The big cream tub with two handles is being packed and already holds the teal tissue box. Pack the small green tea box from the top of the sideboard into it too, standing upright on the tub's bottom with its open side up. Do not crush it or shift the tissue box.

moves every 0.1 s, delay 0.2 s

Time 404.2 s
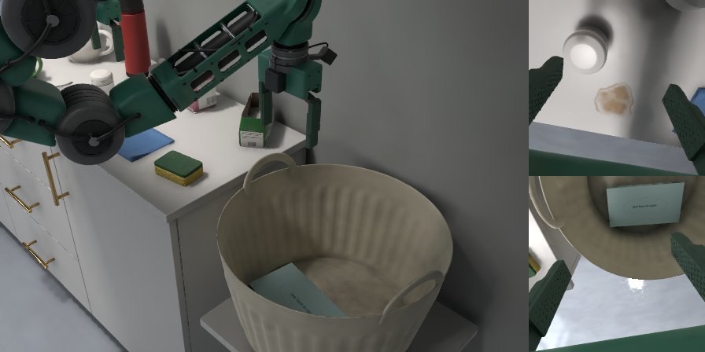C535 R512642487500600500570500429104e432615450 L397660620500600500570500429104e350619542

hold
R499501505500499500500
R497503513500498500500
R494505524500496500500
R492506534500494500500
R490508543500491500500
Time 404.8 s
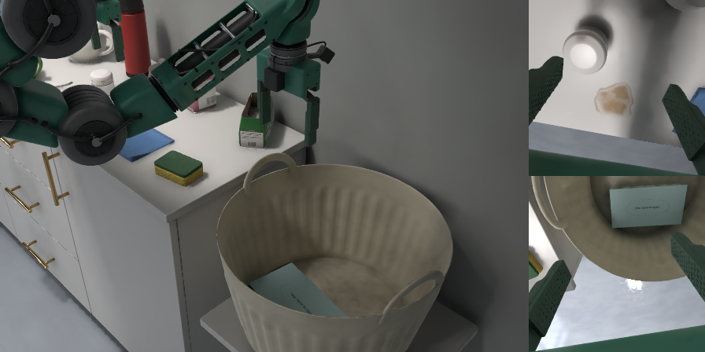C535 R511643491500600500572500430104e433616451 L397660620500600500570500429104e350619542

R489508548500489500500
R488509550501488500500
R488510551501488500500e511504517
R487512551500487500500e510500519
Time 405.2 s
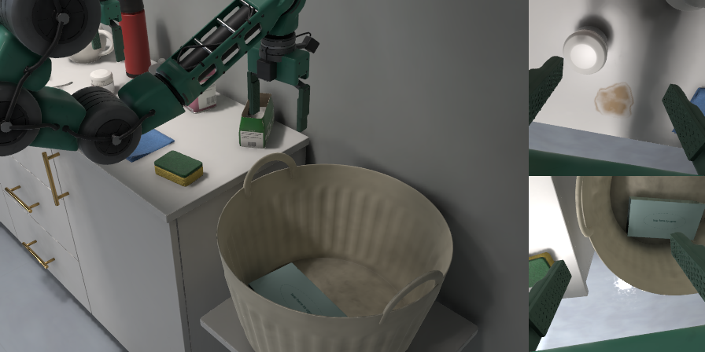C535 R506647511500600500582500442104e437619456 L397660620500600500570500429104e350619542

R488512551500487500500e509497520
R488514550501487500500e510499522
R488515550501487500500e510500523
R489517549501487500500e509504525 Le500500500
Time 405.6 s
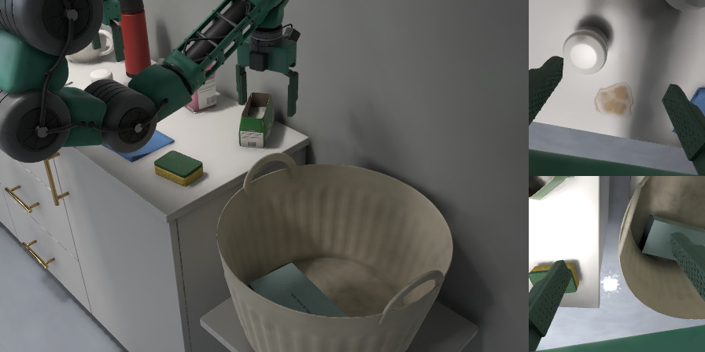C535 R501651530500600499590499457104e441619463 L397660620500600500570500429104e350619541

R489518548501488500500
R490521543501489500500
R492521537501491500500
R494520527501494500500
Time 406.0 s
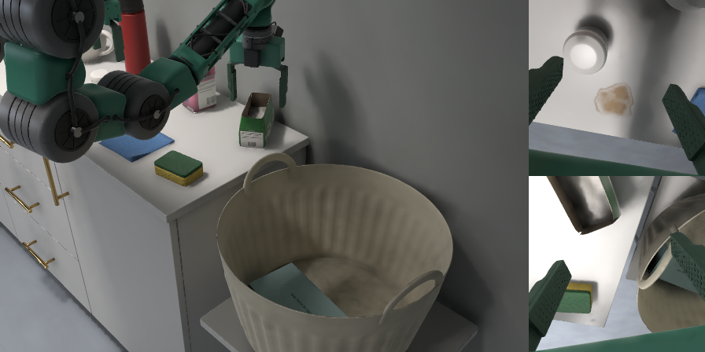C535 R496659551500600499596500474104e445619474 L397660620500600500570500429104e350619541

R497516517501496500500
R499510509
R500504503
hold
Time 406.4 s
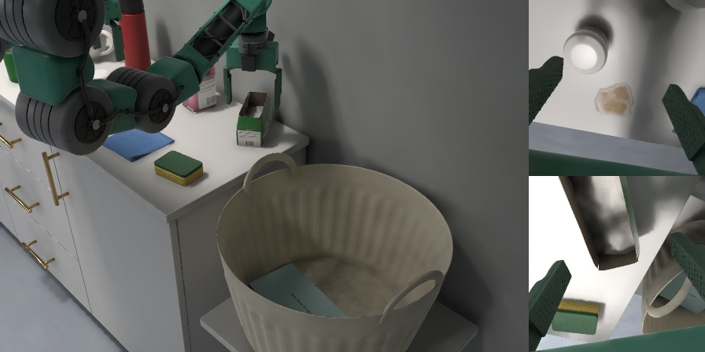C535 R494666561500600500598500482104e447621481 L397660620500600500570500429104e350619542

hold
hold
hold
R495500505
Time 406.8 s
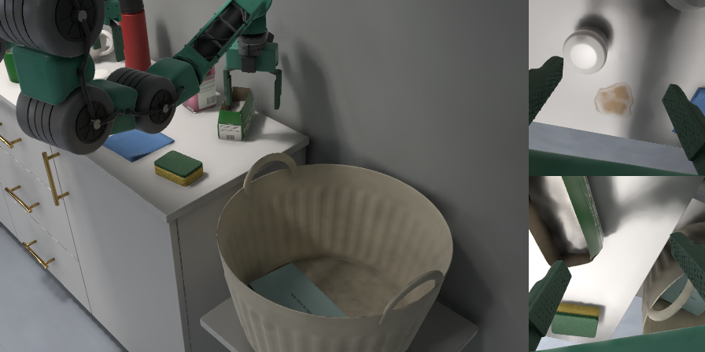C535 R494667561500600500598500482104e447621481 L397660620500600500570500429104e350619542

R489500511500501500500
R481500518
R477502523500502500494
R478512525
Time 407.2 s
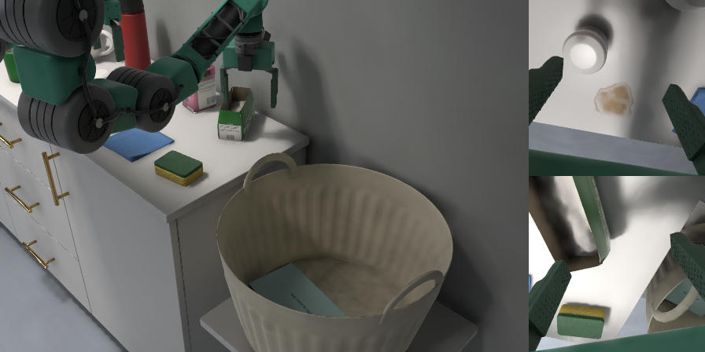C535 R490667565500600500598500481104e446621483 L397660620500600500570500429104e350619542

R483523523500501500500
R491533517
R498537512e500503506
R501534508e501502504
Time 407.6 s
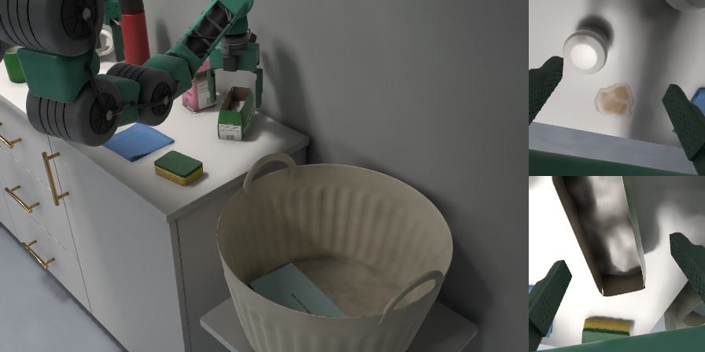C535 R483673574500600500598500479100e445622488 L397660620500600500570500429104e350619542

R502526506
R502519504
R502513503
R501508501
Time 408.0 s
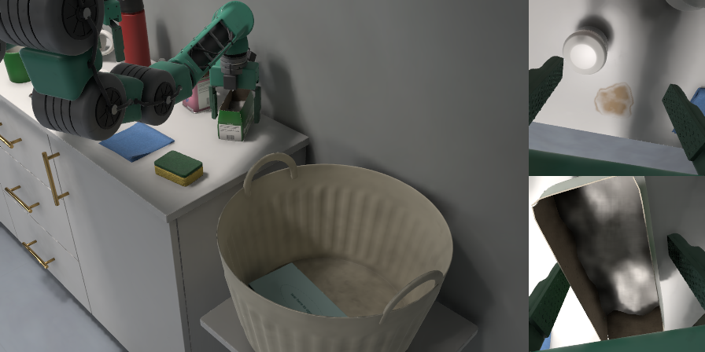C535 R483686577500600500598500479098e445623490 L397660620500600500570500429104e350619541

hold
R500500500
hold
R500499501500500500466
hold
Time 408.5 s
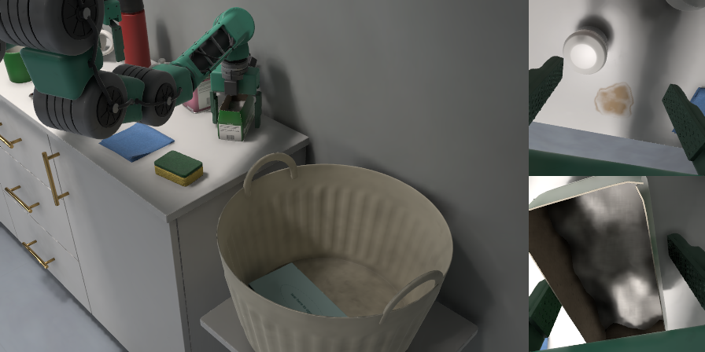C535 R483689578500600500598500479098e445624491 L397660620500600500570500429104e350619542

R500500500
hold
hold
hold
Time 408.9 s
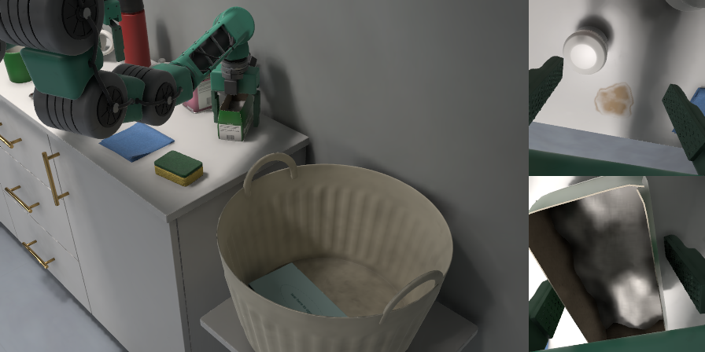C535 R483689578500600500598500479083e446623491 L397660620500600500570500429104e350619542

hold
hold
R500499500
R500493500
R500484500
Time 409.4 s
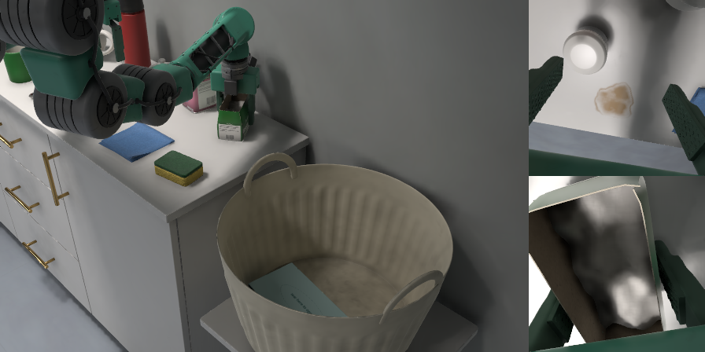C535 R483689578500600500598500479066e446623491 L397660620500600500570500429104e350619542

R501473501
R500466501
R500464500
R500465499
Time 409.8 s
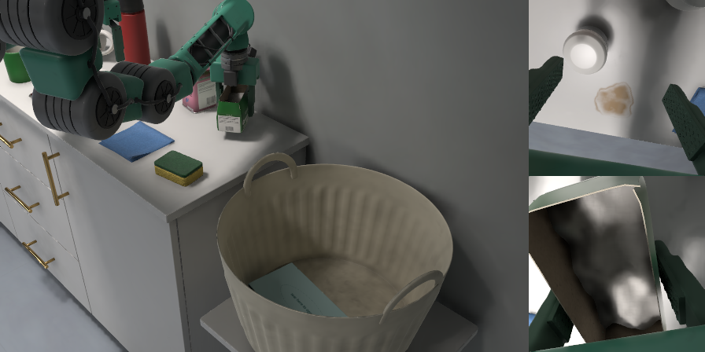C535 R483681578500600500598500479066e445622491 L397660620500600500570500429104e350619542

R500472500
R500482500
R500491500
hold
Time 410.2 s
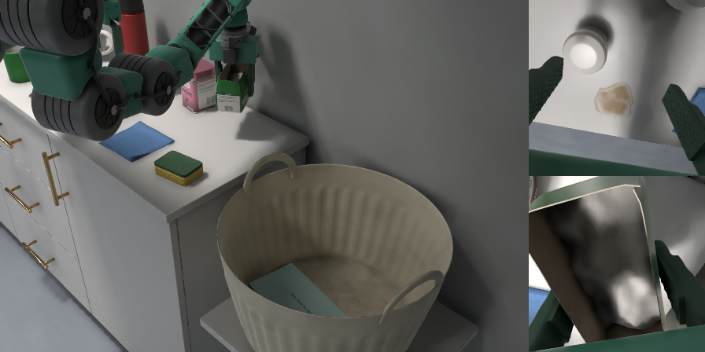C535 R483668578500600500598500479066e446618491 L397660620500600500570500429104e350619542

hold
hold
R505500493500499500500
R511500484500498500500
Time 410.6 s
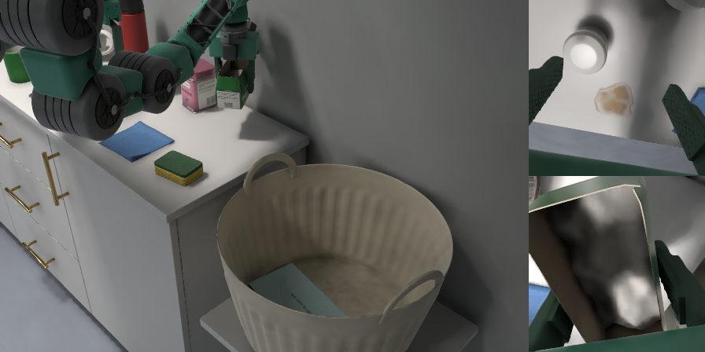C535 R483667578500600500598500479066e446618492 L397660620500600500570500429104e350619542

R519500473500496500500
R525500466500495500500
R529500460500493500500
R531500456500492500500
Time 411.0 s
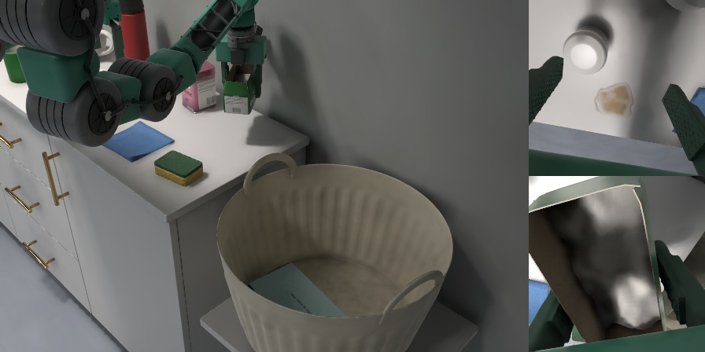C535 R489667570500600500599500484066e446619487 L397660620500600500570500429104e350619542

R532500454499491500500
R532500454499491500500
R533499455500490500500e501499479
R533500455500490500500e501498481
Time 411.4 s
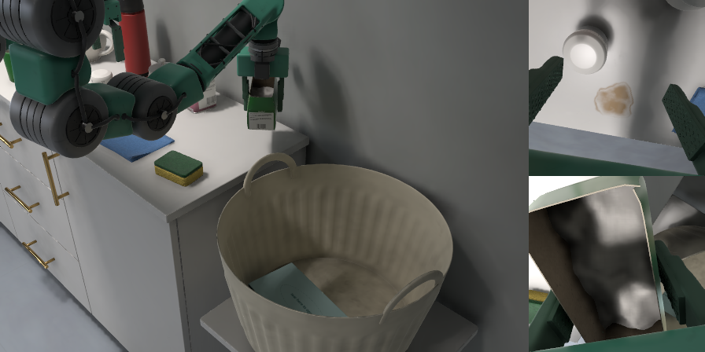C535 R502667551500600500600500495066e447622477 L397660620500600500570500429104e350619542

R533500455499490500500e502498483 Le500503500
R533500455499490499500e503499485
R533499455500489499500e503497486 Le500503500
R532499455500489500500
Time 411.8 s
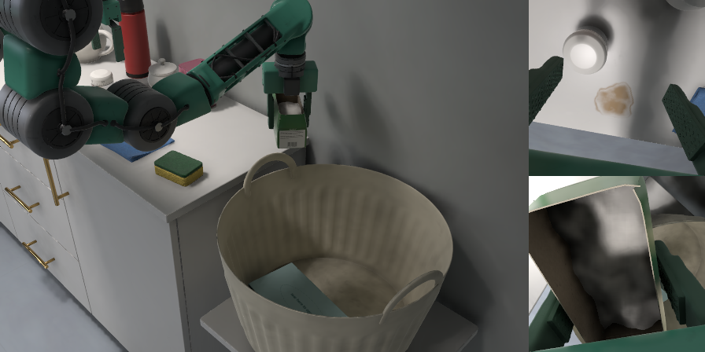C535 R516667532500600500599500510066e448621469 L397660620500600500570500429104e350619541

R531502455499489500500
R532502455499490499500
R532507455499490500500
R531512457500490500500
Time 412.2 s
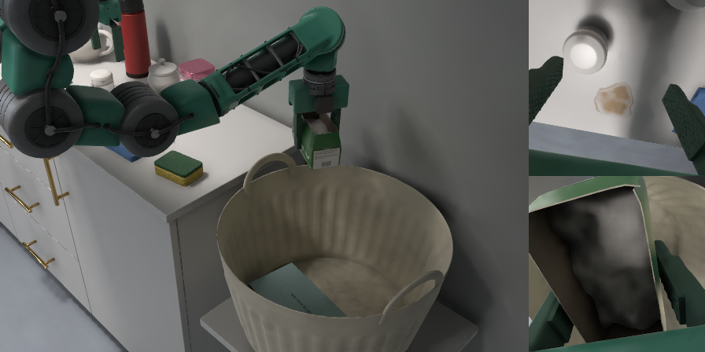C535 R529667513500600500597500526066e450620463 L397660620500600500570500429104e350620542

R529521460500490500500
R526530464500490499500
R521540470500490499500
R517546477500491499500
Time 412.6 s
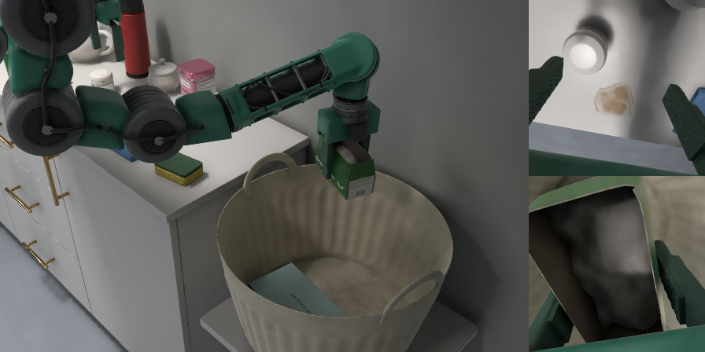C535 R543676494500600500591500542066e455621459 L397660620500600500570500429104e350620542

R511551485499492500500
R507554492499493500500
R503555497500494499500
R500556500500496499500
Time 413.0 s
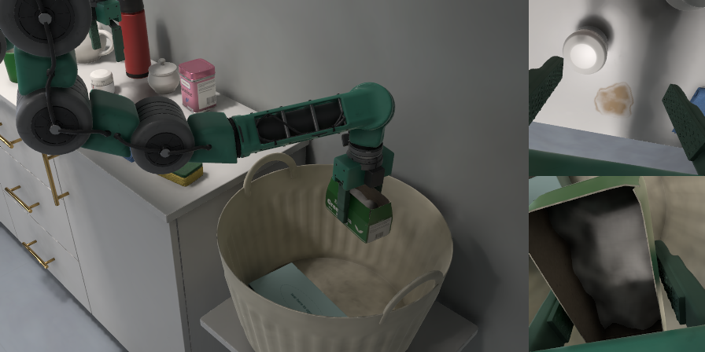C535 R548694486499600500586501552066e458625458 L397660620500600500570500429104e350620542

R499555501
R500556502
R500555502
R500555502
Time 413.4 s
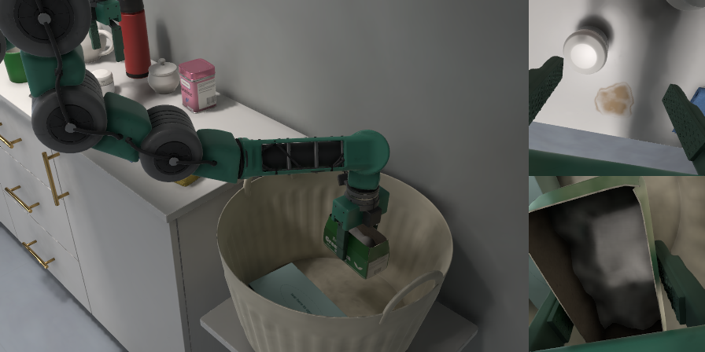C535 R548717486499600500583501556066e461629459 L397660620500600500570500429104e350620542

R500551502
R500544502
R500533502
R500524502
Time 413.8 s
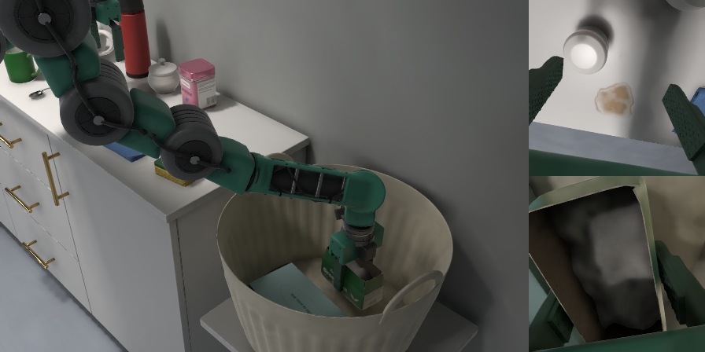C535 R548740486499600500583501556066e469630461 L397660620500600500570500429104e350620542

R501516502
R501511501
hold
hold
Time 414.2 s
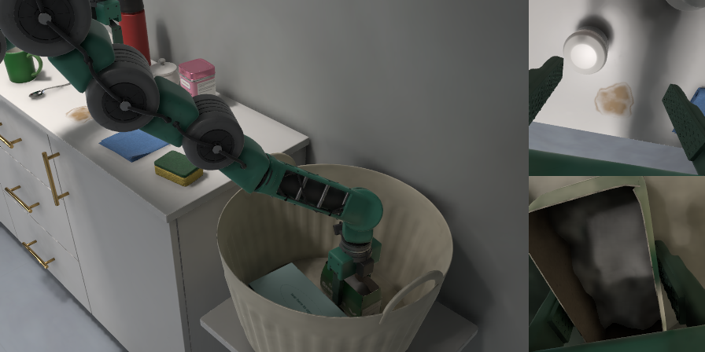C535 R549749486500600500583500556066e479626464 L397660620500600500570500429104e350620542

hold
R498503500500500500525
hold
hold
hold
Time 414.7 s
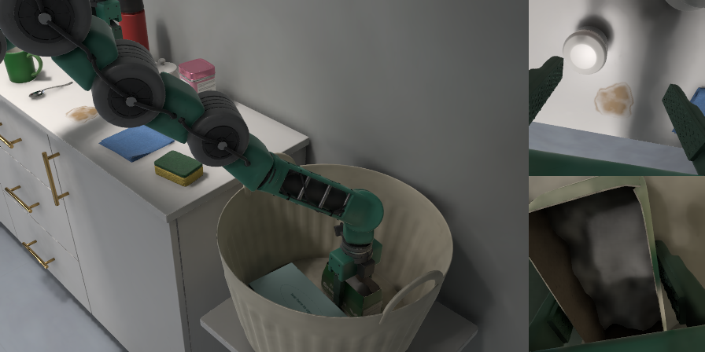C535 R549750486500600500583500556066e480625465 L397660620500600500570500429104e350620542

R498501500
hold
hold
hold
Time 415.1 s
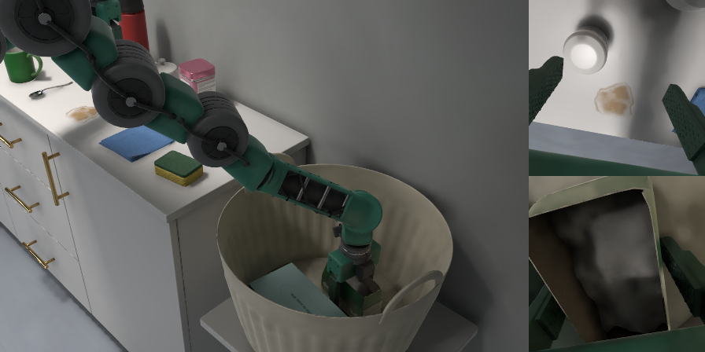C535 R548750486500600500583500556088e480626464 L397660620500600500570500429104e350620542

R500499500e496505498
R500492500
R500483500
R500471500
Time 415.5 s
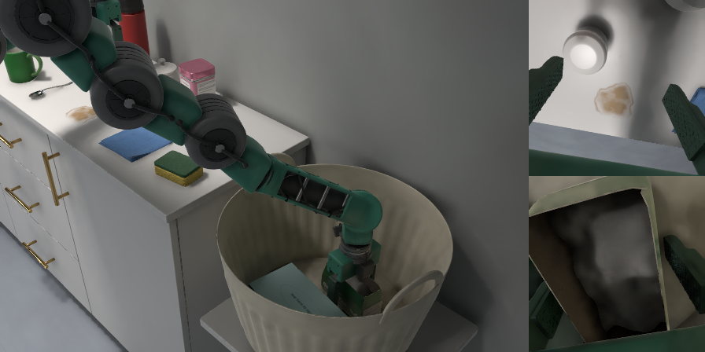C535 R549750486500600500583500556091e479627464 L397660620500600500570500429104e350620542

R500461500500500500514
R500452500
R500447500
R500444500
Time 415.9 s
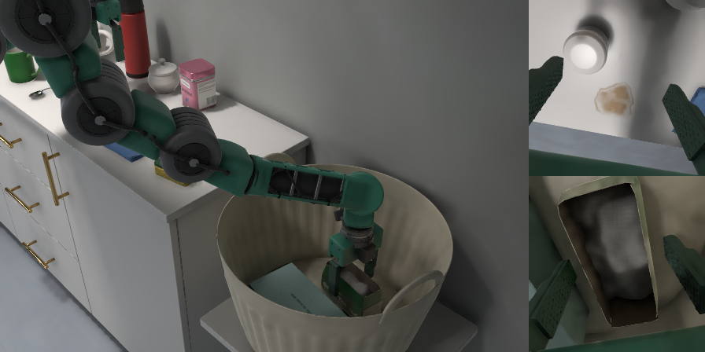C535 R548734486500600500583500556091e466632460 L397660620500600500570500429104e350620542

R500445500
R501445500
R501445500
R501444500
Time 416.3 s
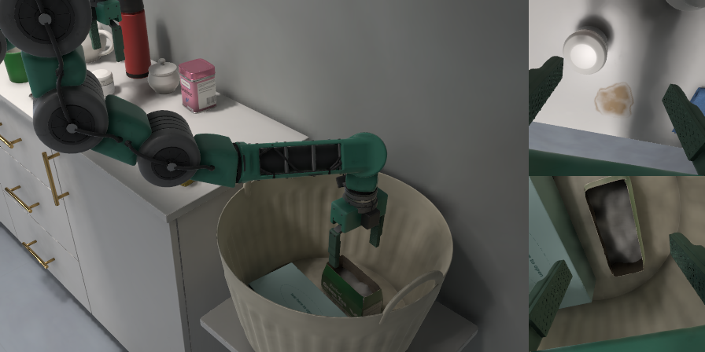C535 R548710486501600500583499556104e459631458 L397660620500600500570500429104e350620542

R500447500
R500450500
R500457500
R500469500
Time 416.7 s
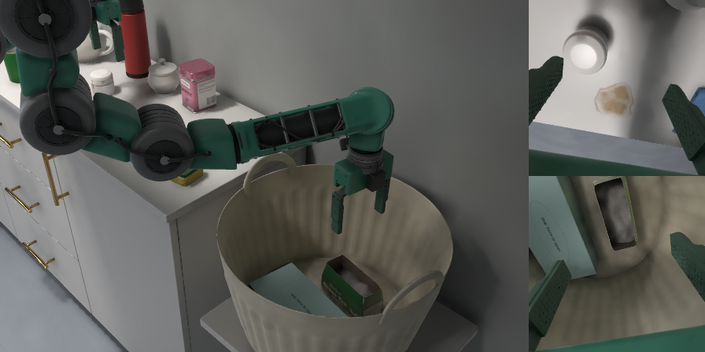C535 R548690486501600500583499555104e458628458 L397660620500600500570500429104e350620542

R500479500
R500490500
hold
hold
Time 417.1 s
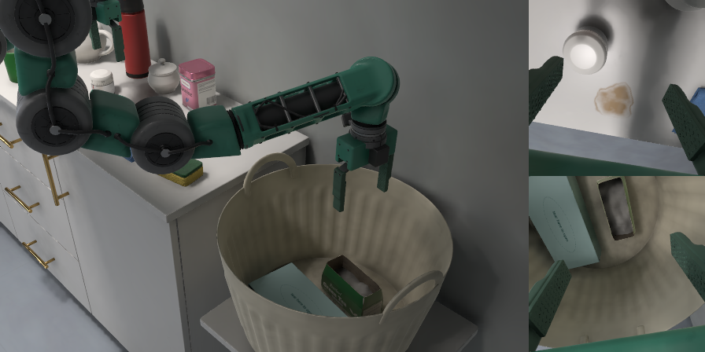C535 R548678486500600500583500555104e458624458 L397660620500600500570500429104e350620542

hold
hold
hold
hold
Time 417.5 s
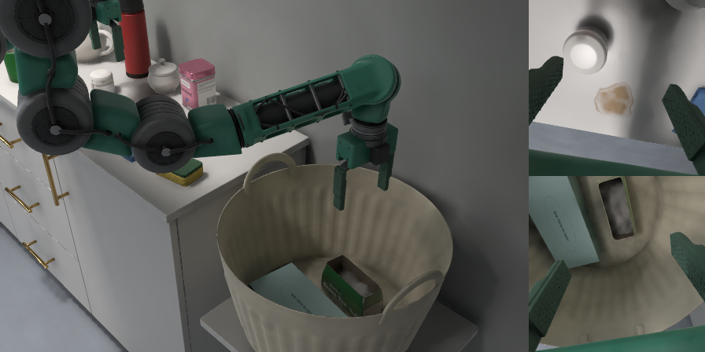C535 R548678486500600500583500556104e459624458 L397660620500600500570500429104e350620542

hold
hold
hold
hold
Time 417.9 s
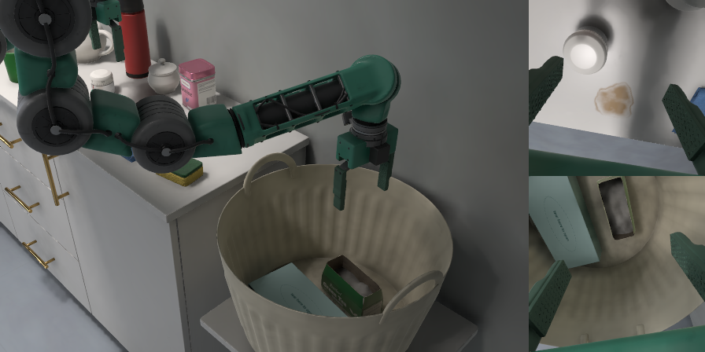C535 R548678486500600500583500556104e459624458 L397660620500600500570500429104e350620542

done
